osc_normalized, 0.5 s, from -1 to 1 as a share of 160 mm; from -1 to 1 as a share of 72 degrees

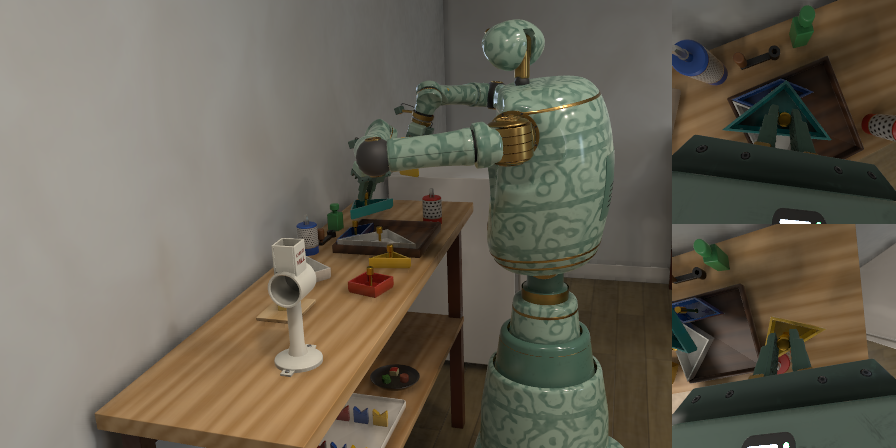R 447 -281 201, 32 0 -95, 0 -100 0, 17. L 513 -13 150, 36 -26 -90, -59 -81 0, 17. Base. Camera -183 1963 709, 36 -89 -29, -93 -35 -7

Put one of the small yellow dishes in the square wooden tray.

[0.000, 0.000, 0.000, 0.000, 0.000, 0.000, 1.00, 0.151, -0.642, -0.196, 0.000, -0.004, -0.168, 1.00, 0.000, 0.000, 0.000]
